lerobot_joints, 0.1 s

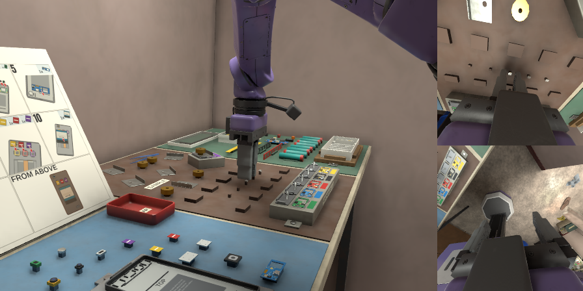R joints 151 68 69 122 1 -139 109, 338 -257 308, 0 0 -100, 0 -100 0, 94. L joints 122 11 33 82 -24 -64 90, 564 123 28, 0 0 -100, 57 -82 0, 19. Torso joints 687. Base. Camera -70 591 252, 83 -52 -21, -52 -85 3
{"right_j1.pos": 150.8, "right_j2.pos": 67.6, "right_j3.pos": 69.1, "right_j4.pos": 121.9, "right_j5.pos": 1.4, "right_j6.pos": -139.0, "right_j7.pos": 109.4, "right_grip.pos": 100, "left_j1.pos": 122.2, "left_j2.pos": 10.6, "left_j3.pos": 32.9, "left_j4.pos": 81.9, "left_j5.pos": -24.0, "left_j6.pos": -64.1, "left_j7.pos": 90.0, "left_grip.pos": 20, "t1.pos": 687.1, "forward.pos": 0.0, "left.pos": 0.0, "turn_left.pos": 0.0}

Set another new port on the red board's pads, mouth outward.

{"right_j1.pos": 150.8, "right_j2.pos": 67.7, "right_j3.pos": 69.1, "right_j4.pos": 121.8, "right_j5.pos": 1.4, "right_j6.pos": -138.9, "right_j7.pos": 109.4, "right_grip.pos": 100, "left_j1.pos": 121.8, "left_j2.pos": 10.5, "left_j3.pos": 32.8, "left_j4.pos": 81.7, "left_j5.pos": -24.1, "left_j6.pos": -63.8, "left_j7.pos": 89.9, "left_grip.pos": 20, "t1.pos": 687.0, "forward.pos": 0.0, "left.pos": 0.0, "turn_left.pos": 0.0}
